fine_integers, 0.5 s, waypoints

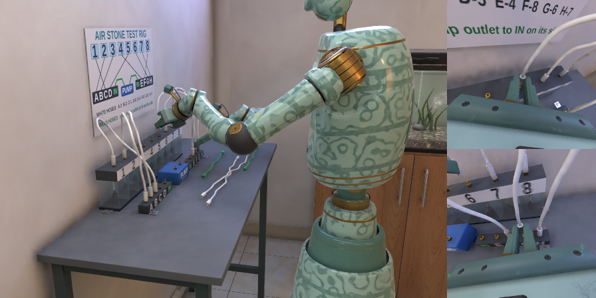R 575 -107 872, 85 13 -50, 15 -99 -1, 10. L 677 21 967, 77 -41 -50, -47 -88 0, 10. Base. Camera 117 1405 1304, 22 -93 -28, -97 -23 0
57519,-10711,87151,-26488,-1889,-15226,988,67665,2124,96664,24531,-6098,14174,1002,0,0,0

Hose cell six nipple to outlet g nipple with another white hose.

57542,-10751,86143,-26500,-1901,-15226,3,67675,2093,95592,24531,-6096,14165,0,2,-6,0
